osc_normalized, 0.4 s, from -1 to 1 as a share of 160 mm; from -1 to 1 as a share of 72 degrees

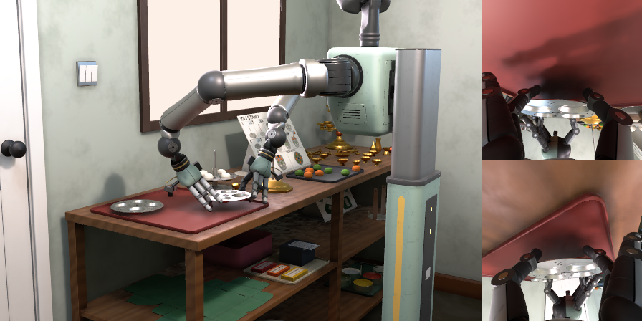R 439 142 38, 24 46 -86, -87 49 2, 66, tips 0 -42 145, 23 97 134, 0 41 147, -23 97 134. L 518 280 35, -27 -45 -85, 87 -50 -1, 66, tips 0 43 145, 23 -100 132, 0 -40 146, -23 -98 133. Base. Camera -713 1893 532, 55 -82 -17, -83 -56 0

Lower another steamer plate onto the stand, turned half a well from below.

[0.002, -0.001, 0.186, -0.028, 0.018, 0.000, -0.01, 0.000, 0.000, 0.000, 0.000, 0.000, 0.000, 0.000, 0.000, 0.000, 0.000, 0.000, 0.000, -0.001, 0.000, 0.189, 0.032, -0.021, -0.005, 0.00, 0.000, 0.000, 0.000, 0.000, 0.000, 0.000, 0.000, 0.007, 0.000, 0.000, 0.000, 0.000, 0.000, 0.000, 0.000]
